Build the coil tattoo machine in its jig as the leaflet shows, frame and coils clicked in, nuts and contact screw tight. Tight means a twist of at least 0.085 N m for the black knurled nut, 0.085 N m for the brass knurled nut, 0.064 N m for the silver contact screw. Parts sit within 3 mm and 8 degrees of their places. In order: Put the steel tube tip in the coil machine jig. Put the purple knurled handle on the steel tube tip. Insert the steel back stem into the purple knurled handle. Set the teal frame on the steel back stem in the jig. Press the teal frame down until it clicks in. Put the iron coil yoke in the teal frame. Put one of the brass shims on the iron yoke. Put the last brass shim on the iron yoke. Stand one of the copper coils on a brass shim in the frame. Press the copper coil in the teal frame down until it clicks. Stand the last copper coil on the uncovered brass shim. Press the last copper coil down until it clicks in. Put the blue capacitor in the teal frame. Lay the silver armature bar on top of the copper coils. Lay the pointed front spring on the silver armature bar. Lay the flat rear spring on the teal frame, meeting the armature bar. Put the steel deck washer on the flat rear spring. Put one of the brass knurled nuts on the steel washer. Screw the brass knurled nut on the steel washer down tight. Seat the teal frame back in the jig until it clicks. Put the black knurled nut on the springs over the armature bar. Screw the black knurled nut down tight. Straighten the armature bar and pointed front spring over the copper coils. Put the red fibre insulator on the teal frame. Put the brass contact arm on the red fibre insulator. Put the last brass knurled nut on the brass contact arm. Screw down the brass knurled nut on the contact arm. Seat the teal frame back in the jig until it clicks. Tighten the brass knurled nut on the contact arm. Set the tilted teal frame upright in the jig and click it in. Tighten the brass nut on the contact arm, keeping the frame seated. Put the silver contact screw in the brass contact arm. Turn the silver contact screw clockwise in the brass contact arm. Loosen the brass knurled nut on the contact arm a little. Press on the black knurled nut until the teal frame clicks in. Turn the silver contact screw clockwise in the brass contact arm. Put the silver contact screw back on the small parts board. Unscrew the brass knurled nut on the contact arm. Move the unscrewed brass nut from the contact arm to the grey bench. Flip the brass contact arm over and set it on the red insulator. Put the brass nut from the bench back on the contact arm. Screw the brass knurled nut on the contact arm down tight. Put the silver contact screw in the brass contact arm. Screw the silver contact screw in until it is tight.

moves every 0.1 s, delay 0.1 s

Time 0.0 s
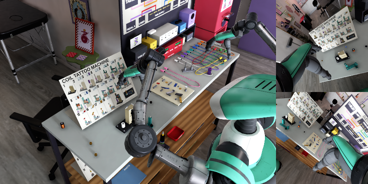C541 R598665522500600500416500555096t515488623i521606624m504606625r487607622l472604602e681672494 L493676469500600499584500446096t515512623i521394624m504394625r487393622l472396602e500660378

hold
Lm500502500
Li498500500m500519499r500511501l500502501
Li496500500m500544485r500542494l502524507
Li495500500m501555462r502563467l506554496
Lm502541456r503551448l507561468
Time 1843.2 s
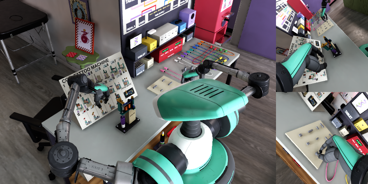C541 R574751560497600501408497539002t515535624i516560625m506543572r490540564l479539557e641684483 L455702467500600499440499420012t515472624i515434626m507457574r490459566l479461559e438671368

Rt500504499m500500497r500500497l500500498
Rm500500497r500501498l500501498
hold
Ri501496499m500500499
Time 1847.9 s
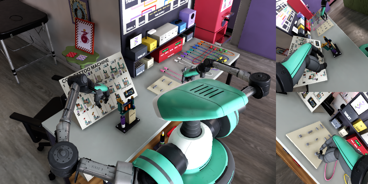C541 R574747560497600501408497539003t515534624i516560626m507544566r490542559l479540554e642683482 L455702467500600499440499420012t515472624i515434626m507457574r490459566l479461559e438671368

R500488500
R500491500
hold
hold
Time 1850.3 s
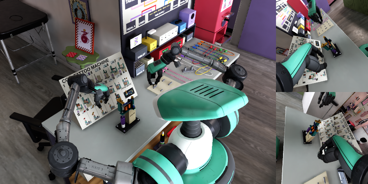C541 R516708514497600500403497477003t515533625i516560625m507544566r490542559l479540554e619686503 L455702467500600499440499420012t515472624i515434626m507457574r490459566l479461559e438671368

R459491468500488501500
R459491468500488501500
R459490468500487501500
R459490467500487500500
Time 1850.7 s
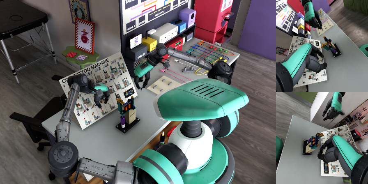C541 R499704501497600499408497461003t515533625i516560625m507544566r490542559l479540554e602686510 L455702467500600499440499420012t515472624i515434626m507457574r490459566l479461559e438671368

R460490468500487500500t501507498i501494498e451495506
R461490469500488501500e452493502
R464492471500489501500t501508498i501493498m500501499r500501499l500501499e456494499
R474499479500492501500t501509497i501492497m500501498
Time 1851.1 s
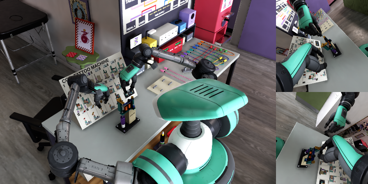C541 R481700487497600498418497444003t515534624i516560625m507544566r490542559l479541553e577684513 L455701467500600499440499420012t515472624i515434626m507457574r490459566l479461559e438671368

R486508488500496500500t501510497i501490497r500501498l500501498
R495508496t501511497i502489497m500500498
R499503499500499501500t501507498i501493498
Rt501506498i501494498m499500500
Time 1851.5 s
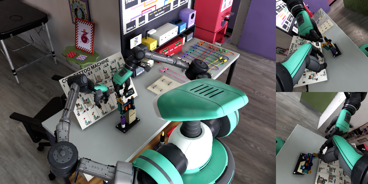C541 R477702484497600498420497440003t515534624i516560625m507545564r490543557l478542552e573685513 L455702467500600499440499420012t515472624i515434626m507457574r490459566l479461559e438671368

Rm500500501r500500501l500499501
Rm500500502
R501502499
R502506498499500500500
R503509498
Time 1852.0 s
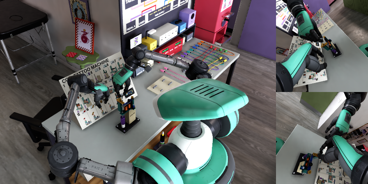C541 R477702484497600498420496440003t515534624i516560625m507545565r490543558l478541552e573685513 L455702467500600499440499420012t515472624i515434626m507457574r490459566l479461559e438671368

R502510498
R501508499
hold
hold
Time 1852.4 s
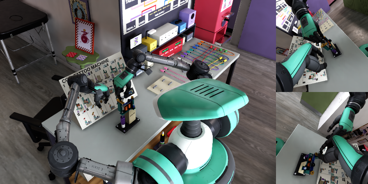C541 R478706483497600497420496440003t515534624i516560625m507545565r490543558l478541552e575687513 L455702467500600499440499420012t515472624i515434626m507457574r490459566l479461559e438671368

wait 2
R500501500
hold
R500502500
R501502500
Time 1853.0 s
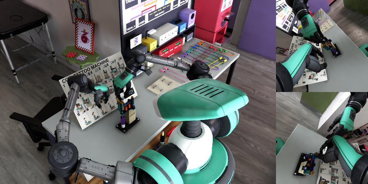C541 R478706483497600497420496440003t515534624i516560625m507545565r490543558l478541552e575687513 L455702467500600499440499420012t515472624i515434626m507457574r490459566l479461559e438671368

R501502500
R500502499
R500502499
hold
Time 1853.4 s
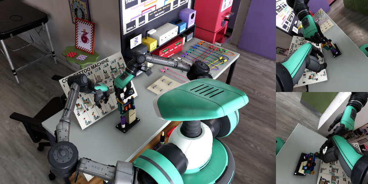C541 R478707483497600497420496440003t515534624i516560625m507545565r490543558l478541552e575687513 L455702467500600499440499420012t515472624i515434626m507457574r490459566l479461559e438671368

hold
hold
hold
R500500500
R500501500
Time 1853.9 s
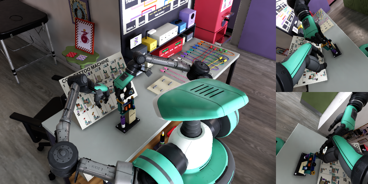C541 R478708483497600497420496440003t515534624i516560625m507545565r490543558l478541552e575687513 L455702467500600499440499420012t515472624i515434626m507457574r490459566l479461559e438671368

R500502500
hold
R500501500
hold
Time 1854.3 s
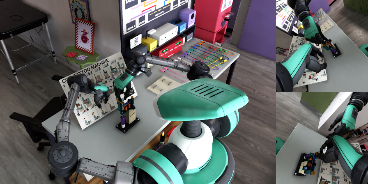C541 R478708483497600497420496440003t515534624i516560625m507545565r490543558l478541552e575688513 L455702467500600499440499420012t515472624i515434626m507457574r490459566l479461559e438671368

hold
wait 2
R500500499
R500501499t500506499r500499501l501500501
hold
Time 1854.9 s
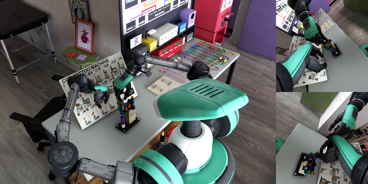C541 R478709483497600497420496440004t515534624i516560625m507545565r490543558l478541553e575688513 L455702467500600499440499420012t515472624i515434626m507457574r490459566l479461559e438671368

R500499500
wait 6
R500500500
hold
R501501500
hold
hold
hold
Rt500503499i500497499
Rt500499500i500499500
Ri500501500
Rt500498500i500501500
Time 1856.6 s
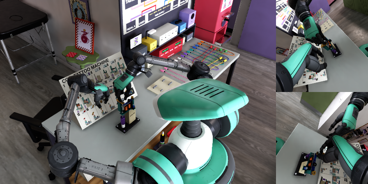C541 R478709483497600497420496440005t515533625i516561625m507545566r490542559l479541553e576688513 L455702467500600499440499420012t515472624i515434626m507457574r490459566l479461559e438671368

Rt500498500i500502500
R500500500t500497500i500503500
hold
Rt500498500m500500502r500500502l500500502
hold
Rm500498505
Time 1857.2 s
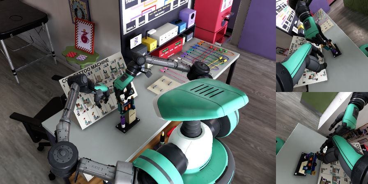C541 R478709483497600497420496440010t515529625i516564625m507545566r490542559l479541554e576688513 L455702467500600499440499420012t515472624i515434626m507457574r490459566l479461559e438671368

Rr500500502l500500502
R499499500m500499504
R499499501r500500502
Rm500500502r500500502l500500502
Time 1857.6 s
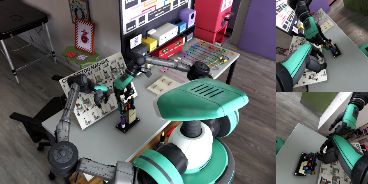C541 R478709483497600497420496440010t515529625i516565625m507543571r490542562l478541557e575688513 L455702467500600499440499420012t515472624i515434626m507457574r490459566l479461559e438671368

R500500500m499500502r500500502
hold
Rm500501501r500499501l501499501
Rt501504500i500497500m500501501r500499502l501499501
Rt500506500i500495500l501499501
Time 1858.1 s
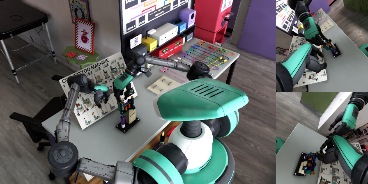C541 R478709483497600497420496440010t515529625i516565626m506543574r490541565l478540559e575688513 L455702467500600499440499420012t515472624i515434626m507457574r490459566l479461559e438671368

Ri500495500
Ri500494500
Rt500503499i500498499
Rt501507498i501494498m500500498r500500498l500500499
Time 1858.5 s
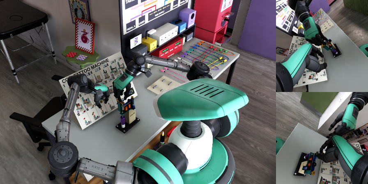C541 R478709483497600497420496440005t515533625i515561626m506544574r490541566l479539560e575688513 L455702467500600499440499420012t515472624i515434626m507457574r490459566l479461559e438671368

Rt501509497i501493497m500500497r500500497l500500497
Ri501492498
Rm500500497r500500497l501500497
Rm500500497r500500497
Rm500500497l501501498
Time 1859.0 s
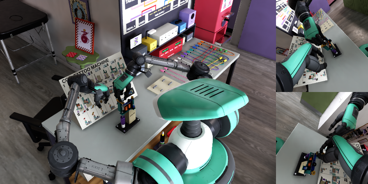C541 R478709483497600497420496440003t515534624i515560626m506544571r490540563l479539557e575688513 L455702467500600499440499420012t515472624i515434626m507457574r490459566l479461559e438671368

Rm500500497r500500497l500500498
hold
Rm500500497r500501498l500501498
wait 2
Rm500500498r499501499l500501499
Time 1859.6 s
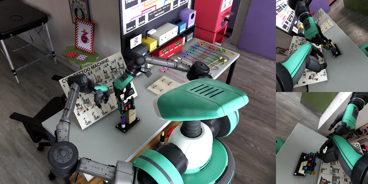C541 R478709483497600497420496440004t515533624i516560626m506544566r490541559l479541553e575688513 L455702467500600499440499420012t515472624i515434626m507457574r490459566l479461559e438671368

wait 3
Rt501503499i501497499m500500501r500500501l500500501
Rt500496500i500504500m500500503r500499502l500499502
Rt498496500i501505500r500499503
Rt494497500i505503500m500500503l501499502
Rt490501500i510499500m500500502r500500502l501500502
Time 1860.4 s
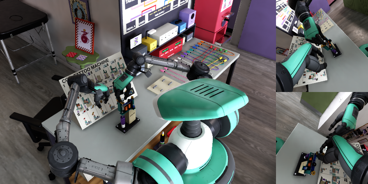C541 R478709483497600497420496440009t513530624i517564626m506544567r490541560l478541554e575688513 L455702467500600499440499420012t515472624i515434626m507457574r490459566l479461559e438671368

Rt489505500i511495500m500500502r500500502
Rt492507500i507494500m500500502
Rt499508500i501493500r500500501l500500501
Rt505509499i497491498r500500501
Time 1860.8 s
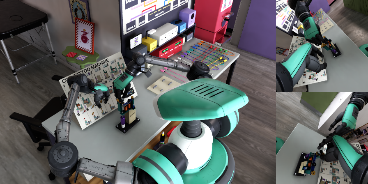C541 R478709483497600497420496440002t502535625i528559626m506544569r490541562l479541556e575688513 L455702467500600499440499420012t515472624i515434626m507457574r490459566l479461559e438671368

Rt508509499i495491498m500500501
Rt507505499i496495498r500500501
Rt507504499l501500501
Rt507504499i496495498r500500501
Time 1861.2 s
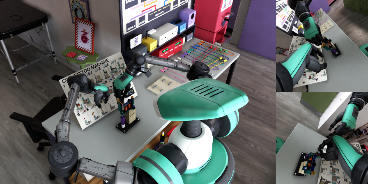C541 R478709483497600497420496440000t505538624i525556626m506544571r490541563l478541557e575688513 L455702467500600499440499420012t515472624i515434626m507457574r490459566l479461559e438671368

Rt508504499i496495498
Rt509505499i496495498m500500501
Rt509506498i496495497
Rt509507498i496494498
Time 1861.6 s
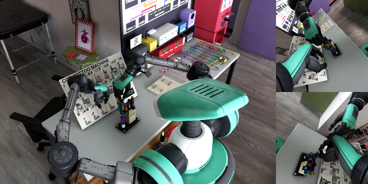C541 R478709483497600497420496440001t508535625i521558626m506544571r490541564l479541557e575688513 L455702467500600499440499420012t515472624i515434626m507457574r490459566l479461559e438671368

Rt509508497
hold
Rt503499500i498501500
Rt502496500i499504500
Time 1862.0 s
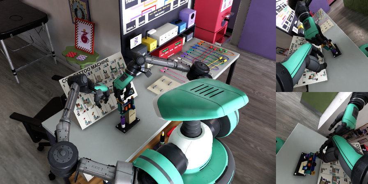C541 R478709483497600497420496440003t515534624i516560626m506544571r490541564l479541557e575688513 L455702467500600499440499420012t515472624i515434626m507457574r490459566l479461559e438671368

Rt501495500i499505500
Rt497497499i503503499
Rt491500500i508500500
Rt487504500i511496500
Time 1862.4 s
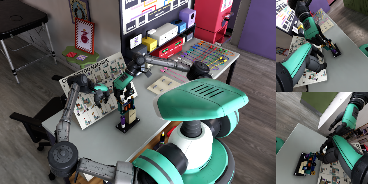C541 R478709483497600497420496440010t514529624i517564626m506544572r490541564l479541557e575688513 L455702467500600499440499420012t515472624i515434626m507457574r490459566l479461559e438671368

Rt488506500i510494500
Rt495507500i504493499
Rt503509499i499492498
Rt507510499i495491498
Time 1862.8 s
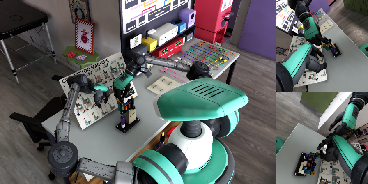C541 R478709483497600497420496440000t502536624i528557626m506544572r490541564l479541557e575688513 L455702467500600499440499420012t515472624i515434626m507457574r490459566l479461559e438671368

Rt508506500
Rt507504500i496496499
Rt508504499
Ri496496498
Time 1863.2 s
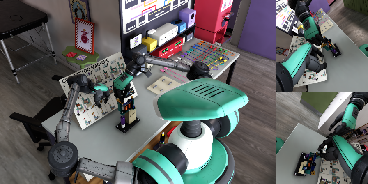C541 R478709483497600497420496440000t505538625i524556626m506544572r490541564l479541557e575688513 L455702467500600499440499420012t515472624i515434626m507457574r490459566l479461559e438671368

Rt508505498
Rt509506498i496495497
Rt509506498i496494498
Rt509507498i496493498
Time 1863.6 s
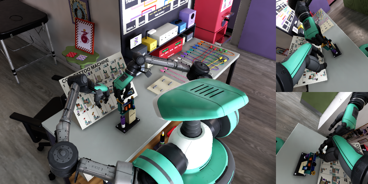C541 R477709483497600497420496440001t510535625i520558626m506544572r490541564l479541557e575688513 L455702467500600499440499420012t515472624i515434626m507457574r490459566l479461559e438671368

hold
Rt504500500i498501500
Rt502497500i499503500
Rt502495499i499505499
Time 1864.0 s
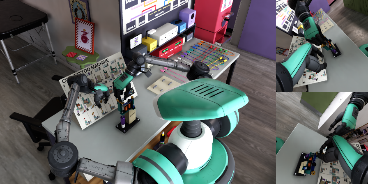C541 R478709483497600497420496440004t515533625i516561626m506544572r490541564l479541557e575688513 L455702467500600499440499420012t515472624i515434626m507457574r490459566l479461559e438671368

Rt499496499i501504499
Rt493499500i505502500
Rt488503500i510498500
Rt487506500i511494500
